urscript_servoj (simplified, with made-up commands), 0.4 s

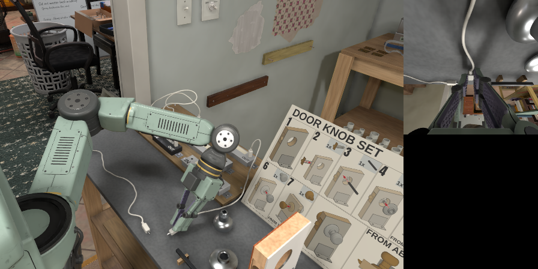R joints -61 105 89 114 47 105 -56, 531 18 34, -58 -1 -82, 1 -100 0, 12. Torso joints 567. Base. Camera 220 -404 659, 55 62 -56, 77 -64 4
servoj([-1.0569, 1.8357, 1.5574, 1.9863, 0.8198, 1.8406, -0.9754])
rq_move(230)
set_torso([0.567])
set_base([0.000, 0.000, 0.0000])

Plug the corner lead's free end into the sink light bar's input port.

servoj([-1.1951, 1.9015, 1.3859, 2.0370, 0.9185, 1.7942, -0.9155])
rq_move(255)
set_base([0.000, 0.000, -0.0001])
